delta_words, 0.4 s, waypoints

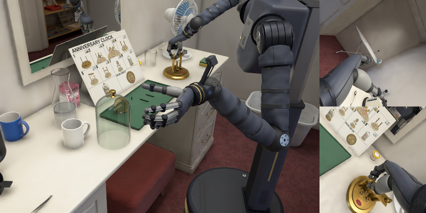R 118 627 1657, 0 100 0, -97 0 25, 8, tips 15 36 124, 24 59 125, 6 58 125, -10 40 63, -21 40 57. L -12 372 671, -99 -12 -11, -10 -10 99, 96, tips 15 12 123, 21 -106 124, 4 -106 125, -13 -107 122, -28 -104 102. Camera 762, 3 51 86, 100 -5 0

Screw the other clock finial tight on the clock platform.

R left 1 up 1 away 1 cw 43 close 8t502511497i499493497m500494497r500500495l500500497 L right 0 tipaway 0
